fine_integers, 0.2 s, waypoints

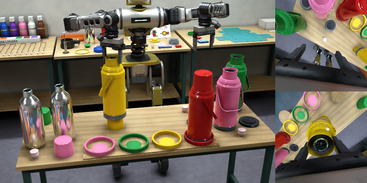R 490 -209 390, 2 -2 -100, -52 -85 0, 75. L 428 292 411, 1 0 -100, 32 -95 0, 97. Base. Camera 2176 -327 973, -90 13 -41, 15 99 -1
48987,-20874,39030,30136,-8541,389,7484,42758,29164,41092,30984,5024,77,9738,0,0,0

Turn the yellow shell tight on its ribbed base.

48954,-20803,36847,27989,-14266,127,6462,42987,29107,41011,30994,5027,35,9738,18,-11,-2
